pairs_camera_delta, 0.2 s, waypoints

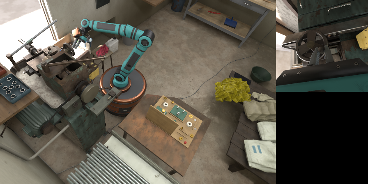R -572 -410 1488, -54 83 13, 80 55 -24, 19. Base. Camera 2077, 13 -56 -82

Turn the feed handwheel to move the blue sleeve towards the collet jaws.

position x=+2 y=+39 z=+46 rotation rx=-0.1 ry=+0.4 rz=-0.5 grip=-3 | base forward=+0 left=+0 turn_left=+0.0
